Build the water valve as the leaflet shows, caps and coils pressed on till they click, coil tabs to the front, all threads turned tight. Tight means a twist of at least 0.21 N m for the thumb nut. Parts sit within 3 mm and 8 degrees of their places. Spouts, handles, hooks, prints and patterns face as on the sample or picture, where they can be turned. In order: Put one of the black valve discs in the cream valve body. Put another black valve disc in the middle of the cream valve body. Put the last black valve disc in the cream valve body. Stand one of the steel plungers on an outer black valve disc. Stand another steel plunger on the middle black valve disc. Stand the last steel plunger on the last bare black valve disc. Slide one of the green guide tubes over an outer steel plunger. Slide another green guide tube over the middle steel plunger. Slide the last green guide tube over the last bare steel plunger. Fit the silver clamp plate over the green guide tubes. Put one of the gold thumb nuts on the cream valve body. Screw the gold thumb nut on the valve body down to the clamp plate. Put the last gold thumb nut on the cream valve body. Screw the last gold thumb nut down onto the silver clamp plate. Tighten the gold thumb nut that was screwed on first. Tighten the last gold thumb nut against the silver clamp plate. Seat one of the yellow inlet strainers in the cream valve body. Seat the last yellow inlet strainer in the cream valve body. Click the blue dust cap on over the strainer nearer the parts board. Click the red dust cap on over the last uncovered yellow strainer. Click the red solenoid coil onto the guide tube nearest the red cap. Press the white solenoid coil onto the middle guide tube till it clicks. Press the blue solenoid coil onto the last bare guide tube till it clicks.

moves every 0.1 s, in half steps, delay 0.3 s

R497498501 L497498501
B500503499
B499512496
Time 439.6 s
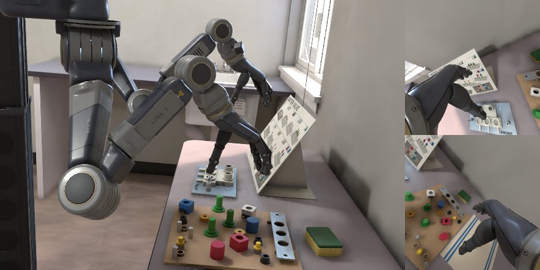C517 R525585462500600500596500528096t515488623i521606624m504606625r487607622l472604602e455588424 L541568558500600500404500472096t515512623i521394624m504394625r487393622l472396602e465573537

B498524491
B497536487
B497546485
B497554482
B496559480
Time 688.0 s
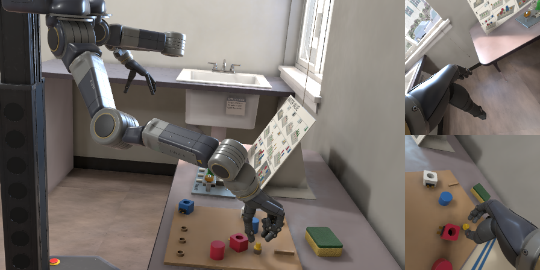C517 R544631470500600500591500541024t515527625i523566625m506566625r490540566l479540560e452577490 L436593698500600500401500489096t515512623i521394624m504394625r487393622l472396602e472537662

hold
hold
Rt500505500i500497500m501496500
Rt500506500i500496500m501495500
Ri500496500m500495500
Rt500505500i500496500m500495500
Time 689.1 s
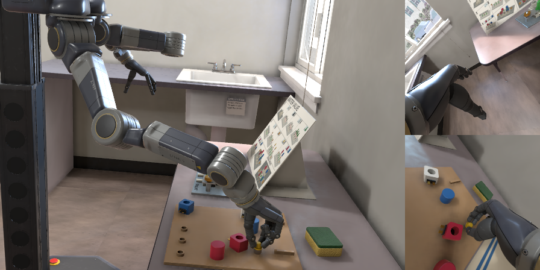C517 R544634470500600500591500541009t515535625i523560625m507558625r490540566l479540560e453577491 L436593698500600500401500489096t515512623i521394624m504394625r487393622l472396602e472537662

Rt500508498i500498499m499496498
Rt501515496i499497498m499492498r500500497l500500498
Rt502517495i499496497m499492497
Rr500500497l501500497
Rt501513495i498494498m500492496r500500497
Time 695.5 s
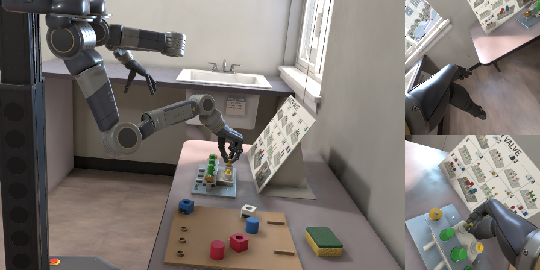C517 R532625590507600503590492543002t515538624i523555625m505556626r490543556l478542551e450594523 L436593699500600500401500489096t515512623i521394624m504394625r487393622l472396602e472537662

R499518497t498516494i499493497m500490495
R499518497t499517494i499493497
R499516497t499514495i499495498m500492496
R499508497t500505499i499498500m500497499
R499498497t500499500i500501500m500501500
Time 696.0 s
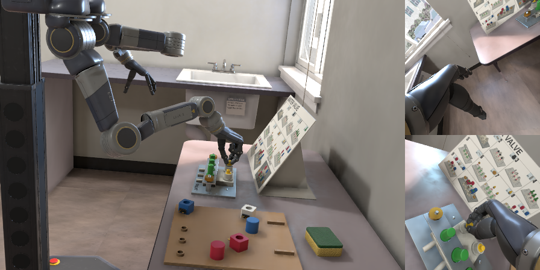C517 R532627590508600503590492543002t515538624i523554625m506556625r490543556l478542551e449594523 L436593699500600500401500489096t515512623i521394624m504394625r487393622l472396602e472537662

R499496497t500498500i500502500m500502500
R499494497t500497500i500503500m500503500
R499484497t500496500i500504500m500504500
R501476498t500495500i500507500m500505500r500498504l501498503
R512480507i500505500r500499504l500499503
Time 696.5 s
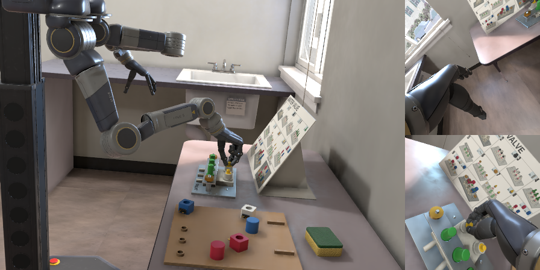C517 R532628590507600503590493543005t515536625i524555625m506557626r490543556l478542551e449594523 L436593699500600500401500489096t515512623i521394624m504394625r487393622l472396602e472537662

R525490514m500502500r500498507l500499504
R519500511l500499502
R506510502r500500504l500500502
R498514499r500500502l501498503
R497518497t500501499r500500502
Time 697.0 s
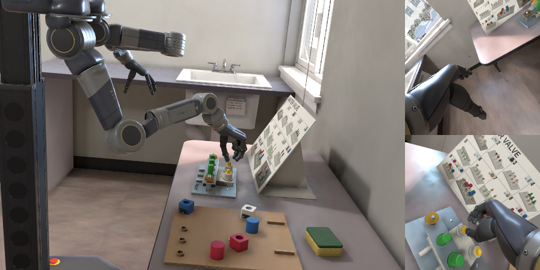C517 R535624591507600503590492543017t515531625i524563625m506563626r490541560l478541554e453592524 L436593699500600500401500489096t515512623i521394624m504394625r487393622l472396602e472537662

R497516497t499502499r500500502l501499503
hold
R499514497
hold
hold
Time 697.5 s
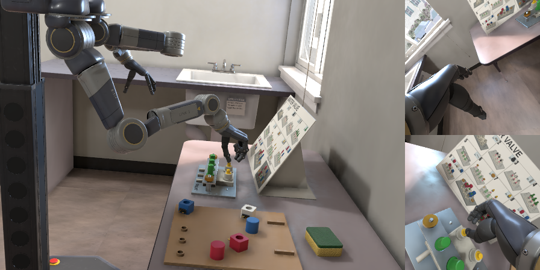C517 R536625592507600503590492543017t516531624i524563625m506563626r490540565l479538558e454592525 L436593698500600500401500489096t515512623i521394624m504394625r487393622l472396602e472537662

hold
R500504483500502500500t499501501
R500496466499504502500t498495501i500505501m500505500
R503488439499504502500t498484501i500513501m500513500e486504474
R504484414499504502500i500512500e481504465
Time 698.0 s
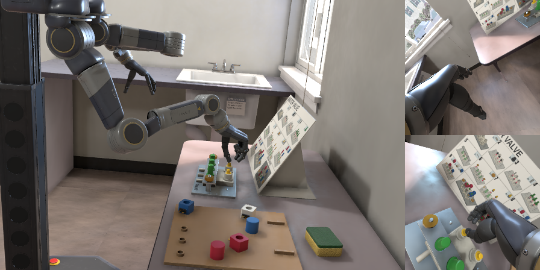C517 R536625592507600503590493543017t516531624i524563625m506563626r490541566l479539559e454592525 L436593699500600500401500489096t515512623i521394624m504394625r487393622l472396602e472537662

R505486401499506502500t501491500e477506466
R506490398t501498499e476506467
R507494396499504502500e477506470
R509496395499504502500e481502471
R509498397e483500472
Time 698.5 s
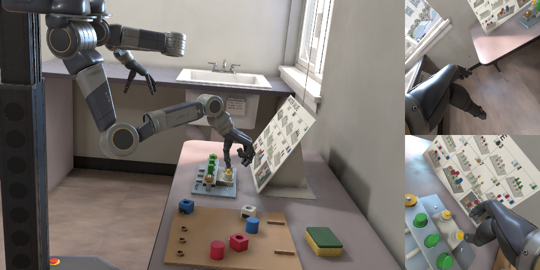C517 R537622571505600502592495538043t515517625i524575625m506576626r490541566l479539559e450593518 L436593698500600500401500489096t515512623i521394624m504394625r487393622l472396602e472537662

R507500396499502502500e486498474
R507500396499504502500e489496472
R507498396
R507500396497504501500
R507502396
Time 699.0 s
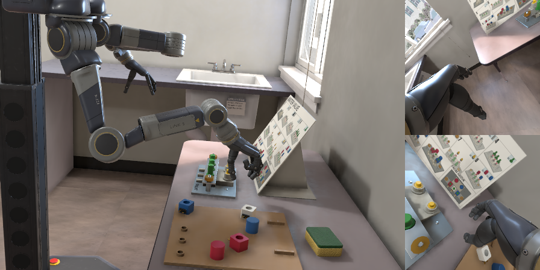C517 R540622542503600502593496536043t515518624i524576625m506576626r490541566l479539559e443594510 L436593698500600500401500489096t515512623i521394624m504394625r487393622l472396602e472537662

R507506396499504502500
R509508397499506502500
R508512405499506504500
R506516415499504504500
R503520439499504502500
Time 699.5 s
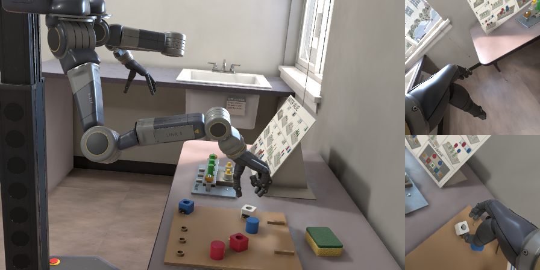C517 R542623513502600501595498532043t515518624i524576625m506576626r490541566l479539559e442592503 L436593698500600500401500489096t515512623i521394624m504394625r487393622l472396602e472537662

R502520467500504500500
R499512485
R497502497498502499500
hold
hold
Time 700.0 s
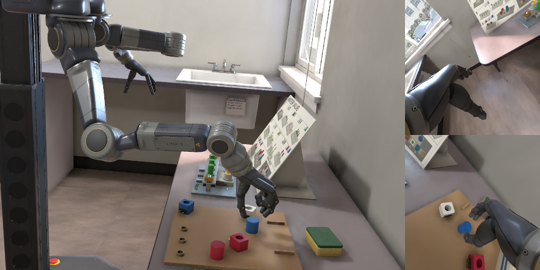C517 R544628496500600501596500529043t515518624i524576625m506576626r490541566l479539559e444588498 L436593698500600500401500489096t515512623i521394624m504394625r487393622l472396602e472537662

hold
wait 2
R499500502e503494493
hold
hold
R497498501
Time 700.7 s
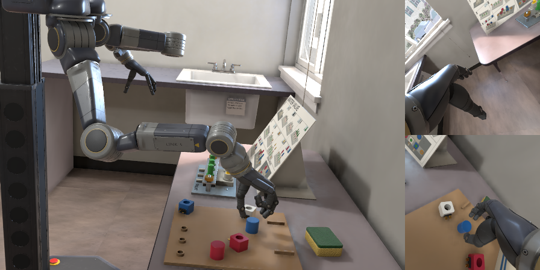C517 R543628496500600500596500528043t515518624i524576625m506576626r490541566l479539559e444589499 L436593698500600500401500489096t515512623i521394624m504394625r487393622l472396602e472537662

hold
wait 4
R497510501
R496522500
R496526500
R498524499
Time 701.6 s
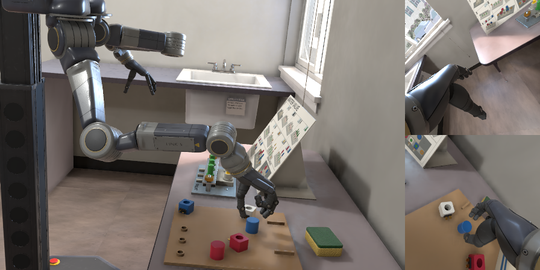C517 R544628497500600500596500528043t515518624i524576625m506576626r490541566l479539559e444588498 L436593698500600500401500489096t515512623i521394624m504394625r487393622l472396602e472537662

hold
R497504501
hold
Rt500505500i500495500m500494499
hold
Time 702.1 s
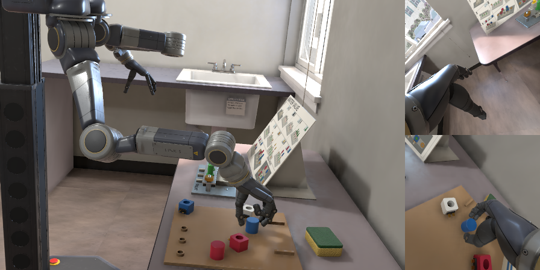C517 R543634497500600500596500528043t515518624i524576625m506576626r490541566l479539559e443589499 L436593698500600500401500489096t515512623i521394624m504394625r487393622l472396602e472537662

Rt500505500i500495500m500495500
R500498500t500504500i500495500m500496500
Ri500495500m500496500
Rt500503500i500495500m500495500
Rt500499500i500499500m501500500
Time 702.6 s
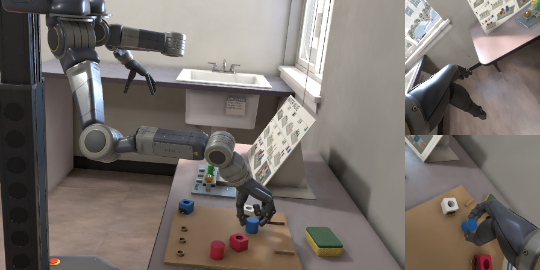C517 R543634497500600500596500528032t515523624i524570625m506570625r490541566l479539559e443589499 L436593698500600500401500489096t515512623i521394624m504394625r487393622l472396602e472537662

Rt501508499i499497499m500498499r500500499l500500499
Rt501516496i499494498m500494497r500500497l500500498
Rt502521495i499491498m500491497l501500497
Rr500500497
Ri498490498m500490497r500500497l501501497
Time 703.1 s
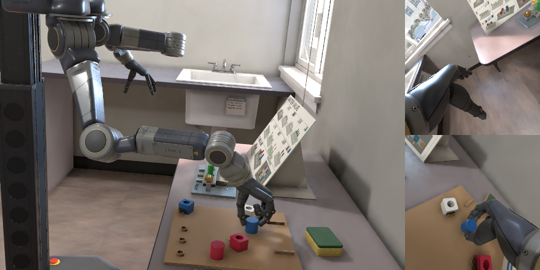C517 R543634497500600500596500528028t515524624i524567625m506568625r490541566l479539559e443589499 L436593698500600500401500489096t515512623i521394624m504394625r487393622l472396602e472537662

Ri498489497r500500497
Rr500500497l500500498
Rr500500497l500500498
R497490501
R497472503t501519494i499490497r500501497l500501498
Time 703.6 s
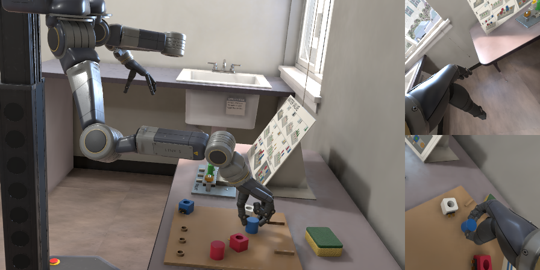C517 R543634497500600500596500528026t515526624i524567626m507567625r490540561l479540555e443589499 L436593698500600500401500489096t515512623i521394624m504394625r487393622l472396602e472537662

R496454518
R492440540
R486442565
R484452584r499501499l500501499
R483466596
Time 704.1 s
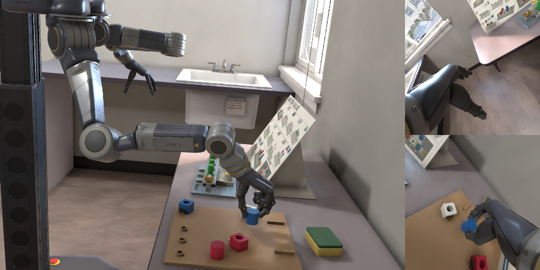C517 R543627499500600500596500528026t515525624i524566625m507567625r490541557l479540552e443589499 L436593698500600500401500489096t515512623i521394624m504394625r487393622l472396602e472537662

R482478600
R482488600e502508522
R482494600500502500500e505506521
R481496602t503519495r500501499
R479500601502500501500
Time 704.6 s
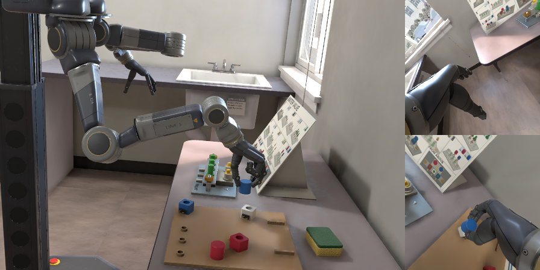C517 R539617524500600500596500528026t515525624i524566625m507567625r490542556l478541551e442592504 L436593698500600500401500489096t515512623i521394624m504394625r487393622l472396602e472537662

R481500602
R481502602
R483504598
R483506592
R485508574e521494518
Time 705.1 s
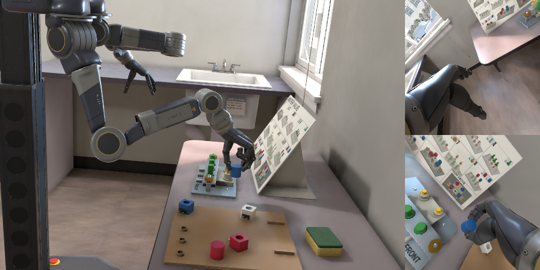C517 R534617552500600500596500527026t516525624i524566625m507567625r490543556l478541551e444594512 L436593698500600500401500489096t515512623i521394624m504394625r487393622l472396602e472537662

R491510548500502500500
R493508525
R496504509
hold
hold
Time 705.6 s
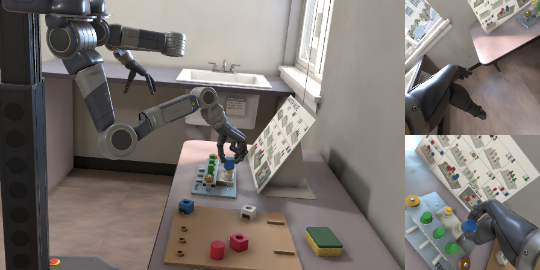C517 R531619572500600500596500526026t516525624i524566625m507567625r490543556l478541551e448594518 L436593699500600500401500489096t515512623i521394624m504394625r487393622l472396602e472537662

hold
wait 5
R497498497
hold
hold
hold
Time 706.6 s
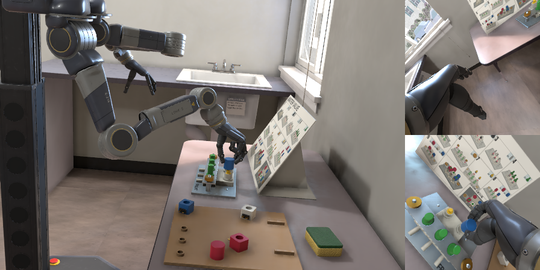C517 R531620573500600500596500527026t516525624i524566625m507567625r490543556l478541551e448594518 L436593699500600500401500489096t515512623i521394624m504394625r487393622l472396602e472537662

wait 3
R499500497501500498500
R499504497501500496500
R498506499
R498508499
R499510497
R499510497
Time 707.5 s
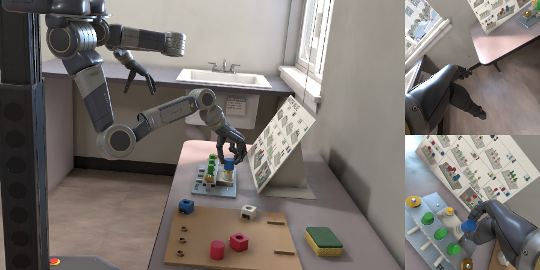C517 R531620573501600501596499527026t516525624i524566625m507567625r490543556l478541551e447594518 L436593699500600500401500489096t515512623i521394624m504394625r487393622l472396602e472537662

R498510499
R498510499
R498510499501500498500
R498510499
R498510499
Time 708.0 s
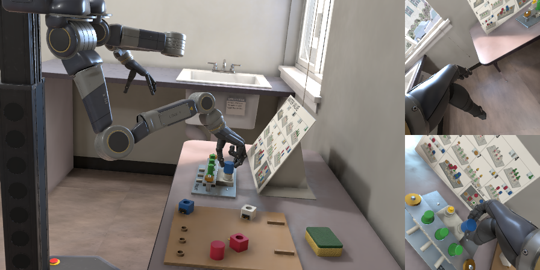C517 R531623573501600501596499526026t516525624i524566625m507567625r490543556l478541551e446595518 L436593699500600500401500489096t515512623i521394624m504394625r487393622l472396602e472537662

R499510497
R498510499
R498510499
R498508499
hold
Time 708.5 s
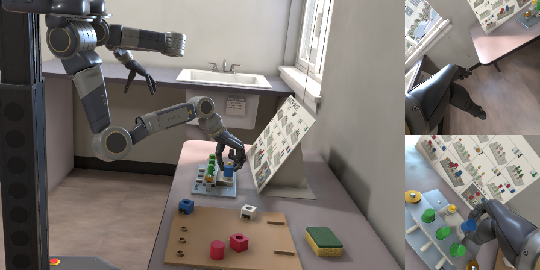C517 R531626573502600501596498526026t516525624i524566625m507567625r490543556l478541551e444596519 L436593699500600500401500489096t515512623i521394624m504394625r487393622l472396602e472537662

hold
hold
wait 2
R498504499t502531489i498485495m499485494r500500501l500500501
R498510499t505543480i496478492m499479490
R496516499t505544479
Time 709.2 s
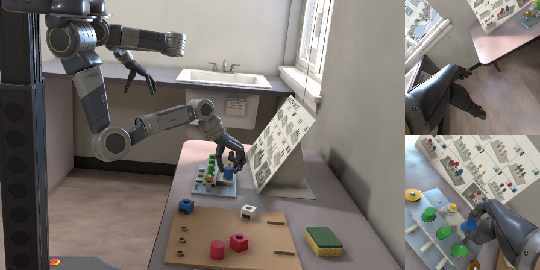C517 R531628573502600501596498526026t516525624i524566625m507567625r490543556l478541551e444596519 L436593698500600500401500489096t515512623i521394624m504394625r487393622l472396602e472537662

R496522499t506545478i496477491m498478489r500501499
R496530499l500500499
R498534499m499478490
R499536497
hold
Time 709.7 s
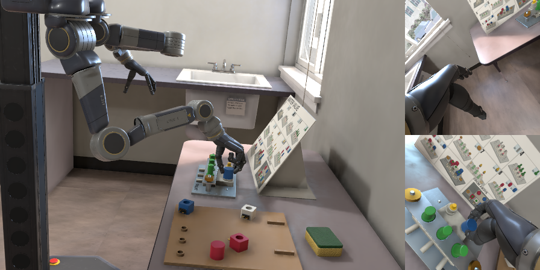C517 R531629573503600501596497526025t515526624i523566625m506566625r490543557l478541552e443596519 L436593698500600500401500489096t515512623i521394624m504394625r487393622l472396602e472537662

R497528497
R497520497
R497512497
R496504499
R496500499
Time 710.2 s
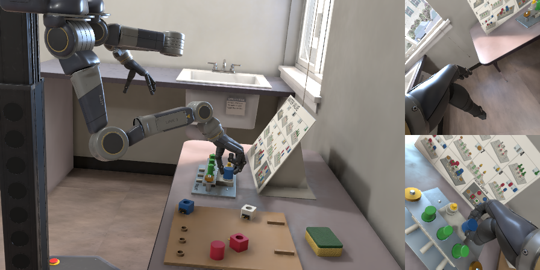C517 R531629573504600501596496527025t515525624i523565625m506565624r490543556l478541551e443597519 L436593698500600500401500489096t515512623i521394624m504394625r487393622l472396602e473537661

R496498499
R496496499
hold
hold
hold
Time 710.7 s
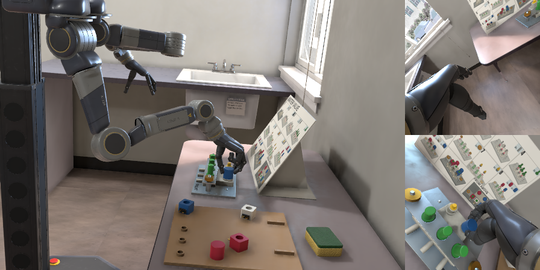C517 R531629573502600501596498527025t515526624i523565625m506566624r490543556l478541551e443597519 L436593699500600500401500489096t515512623i521394624m504394625r487393622l472396602e472537662

R498494499
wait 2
R496496499t504535486i498482494m500483493
Rt501513497i499494498m500494498
R498498499t500499500i500501500m500501500
Rt500498500i499502500m499502500
Rt500497500i500503500m500503500
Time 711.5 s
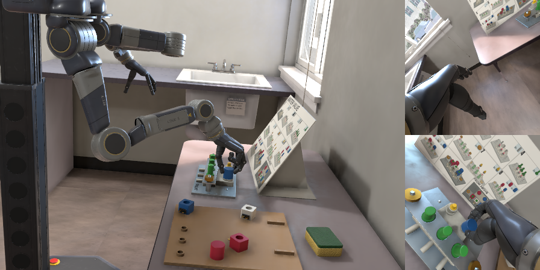C517 R531629573502600501596497526025t515526624i524566625m506566625r490543556l478541551e443597519 L436593698500600500401500489096t515512623i521394624m504394625r487393622l472396602e472537662

Rt500497500i500504500m500504500
Rt500495500i500506500m500507500r500498504l501499504
Rt500497500i500504500m500504500r500499503l501499503
R497496497t500499500m500501500r500498507l501498505
R498482493r500499504l500499503
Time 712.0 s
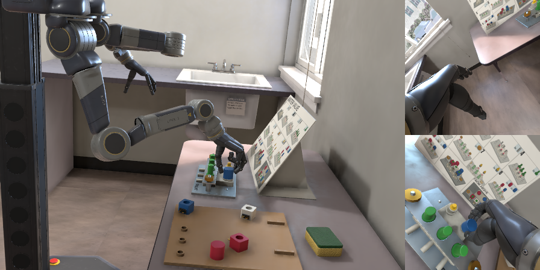C517 R531628573502600501596498526033t515522624i524570625m506570625r490543556l478541551e443596519 L436593698500600500401500489096t515512623i521394624m504394625r487393622l472396602e472537662

R497468486t500498500i500502500m501502500r500500504
R495464457500502500500t500498500r500500502l501500502
R492470429499504502500i500502500r500500502l501500502e483502477
R489482410499506502500m500501500r500500502e470506476
R488494401r500500502l500500502e462510482
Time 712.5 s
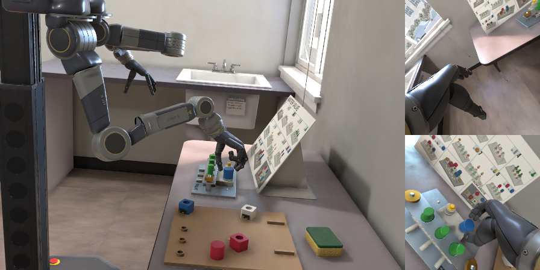C517 R531625571502600501596498527040t515519624i524574625m506574625r490541563l478539556e444596519 L436593699500600500401500489096t515512623i521394624m504394625r487393622l472396602e472537662

R489498398500504500500r500499501e461510485
R489498398500506500500r500499501
R487500399499506502500
R487500397499504502500
R489500398500504500500
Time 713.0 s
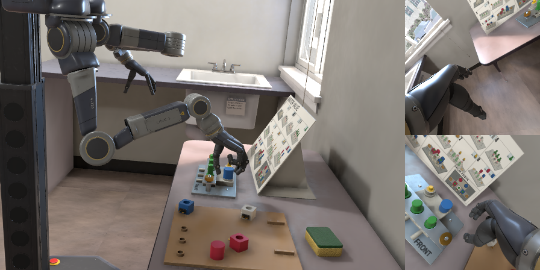C517 R528621547502600501597498522044t515517624i524576625m507576625r490541566l478539559e435598514 L436593698500600500401500489096t515512623i521394624m504394625r487393622l472396602e472537662

R489500398500506500500
R489498398499506502500
R489498398497504501500e495492473
R488500400498504499500
R487498399500506500500
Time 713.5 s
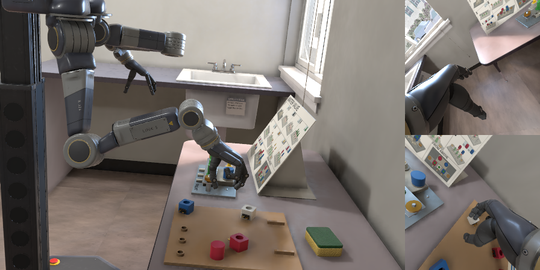C517 R525621519501600501598499517044t515517624i524576625m507576625r490540566l478539559e428600512 L436593698500600500401500489096t515512623i521394624m504394625r487393622l472396602e472537662

R487498399
R489498398499504502500
R489500398499506502500
R488502400500506500500
R489514410500506500500
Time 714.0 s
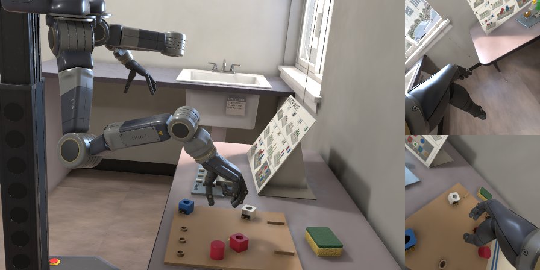C517 R522621491501600500599499513044t515517624i524576625m507576625r490540566l478539559e427597505 L436593698500600500401500489096t515512623i521394624m504394625r487393622l472396602e472537662

R489526426e500486472
R493530455498502499500
R497530480
R499518497
hold
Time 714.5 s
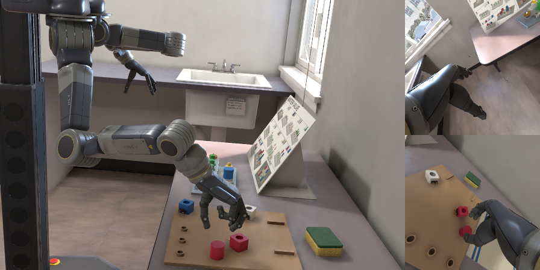C517 R519624466500600501600500509044t515517624i524576625m507576625r490540566l478539559e429592496 L436593698500600500401500489096t515512623i521394624m504394625r487393622l472396602e472537662

hold
hold
hold
hold
hold
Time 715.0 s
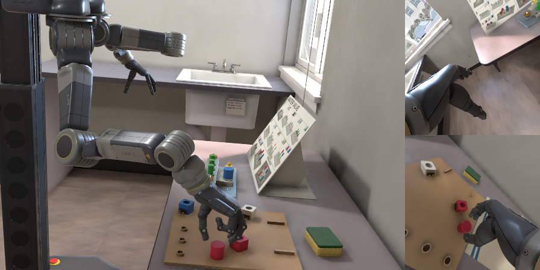C517 R519628463500600500600500508044t515517624i524576625m507576625r490540566l478539559e428593496 L436593698500600500401500489096t515512623i521394624m504394625r487393622l472396602e472537662

hold
R499498502
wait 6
R497512501
R496524500
R497528501
R497524501
R497514501
hold
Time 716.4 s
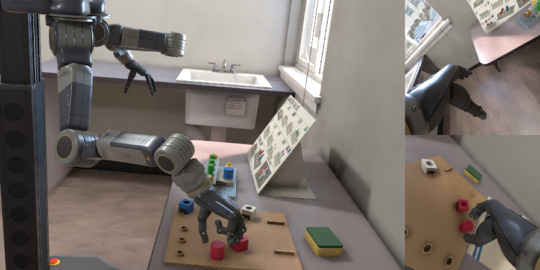C517 R519631463500600500600500508044t515517624i524576625m507576625r490540566l478539559e428593496 L436593698500600500401500489096t515512623i521394624m504394625r487393622l472396602e472537662

hold
Rt500505500i500496500m500496500
Ri500495500m500495500
Rt500505500
Rt500504500i500495500m500495500
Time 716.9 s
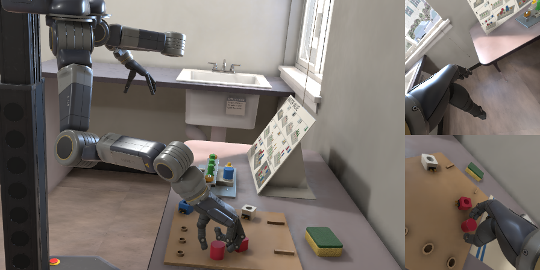C517 R519634463500600500600500508043t515517624i524576625m507576625r490540566l478539559e428594497 L436593698500600500401500489096t515512623i521394624m504394625r487393622l472396602e472537662

Rt500504500i500495500m500496500
Rt500504500i500495500m500495500
Rt500501500i500499500m499500500
Rt501508498i500497499m500497499r500500499l500500499
Rt501516496i499494498m500494498r500500497l501500497
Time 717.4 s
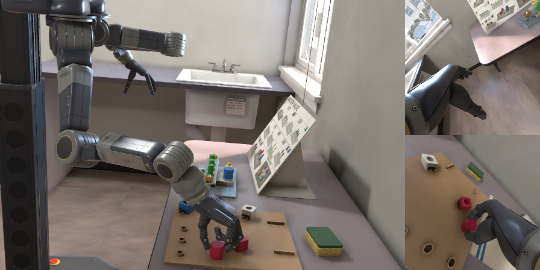C517 R519634463500600500600500508030t515524625i524568625m507569625r490540566l478539559e428594497 L436593698500600500401500489096t515512623i521394624m504394625r487393622l472396602e472537662

Rt502521494i499491498m500491497
Rt501519495i498490498r500500497l501501497
Rt502519494i498489497m499490496r500500497
Rt502519495r500500497l500500498
Ri499489497m500490497r500500497l500500498
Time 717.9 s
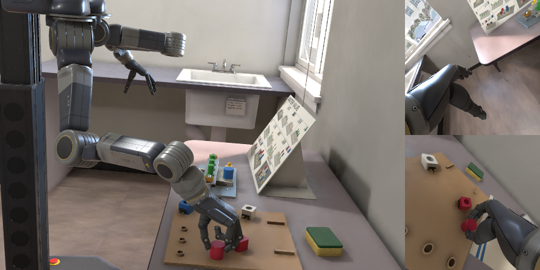C517 R519634463500600500600500508027t515526624i524568625m506568625r490540563l479539557e428594497 L436593698500600500401500489096t515512623i521394624m504394625r487393622l472396602e472537662

hold
R497496501r500501497l500501498
R499480504
R500462511
R503444531500498500500r500501498l500501498
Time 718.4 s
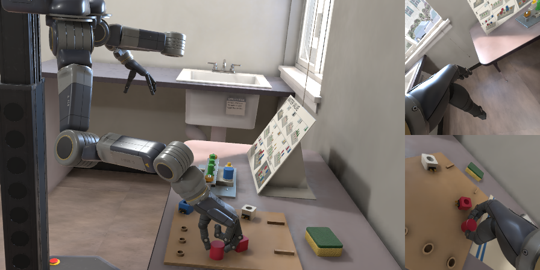C517 R519634463500600500600500508026t515526624i524567625m506568625r490540559l479540554e428594497 L436593698500600500401500489096t515512623i521394624m504394625r487393622l472396602e472537662

R504436557500496500500
R505442579500496500500
R507456595500494500500r499502499
R509470602e501508520
R508478603502496501500
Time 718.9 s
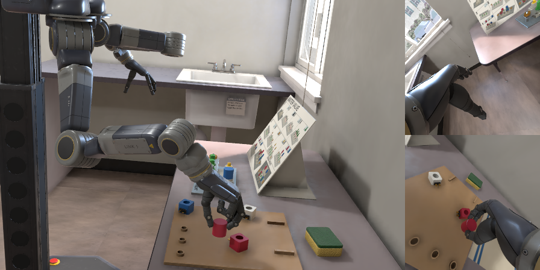C517 R520622472500600500600500510026t515526624i524567625m506568625r490542556l478542551e428594498 L436593698500600500401500489096t515512623i521394624m504394625r487393622l472396602e472537662

R508486605502496501500
R509490608500496500500
R509494608500496500500
R509496606500496500500
R508500605500496500500
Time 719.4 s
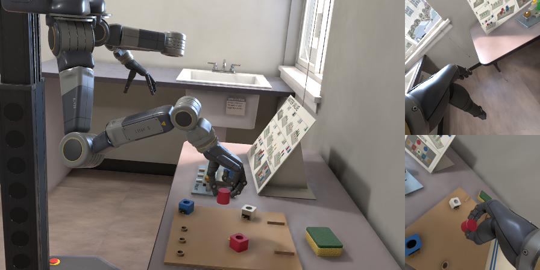C517 R523615501500600500599500514026t515526624i524567625m506568625r490543556l478542551e429597504 L436593698500600500401500489096t515512623i521394624m504394625r487393622l472396602e472537662

R508500605501494498500e517500511
R509498606503494499500
R510498604
R508500605500498500500
R508500605500496500500
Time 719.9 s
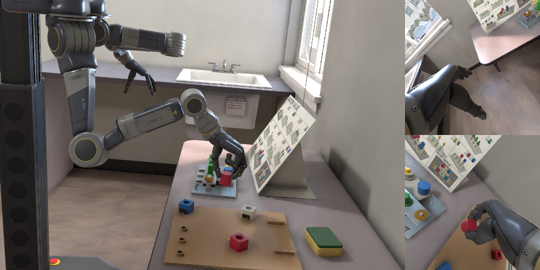C517 R526615531500600500598500518026t515526624i524567625m506568625r490543556l478542551e432598510 L436593698500600500401500489096t515512623i521394624m504394625r487393622l472396602e472537662

R508500605
R510500604501498498500
R509504606501496498500e554480522
R508506603500496500500e554476527
R508508599500496500500e549478535
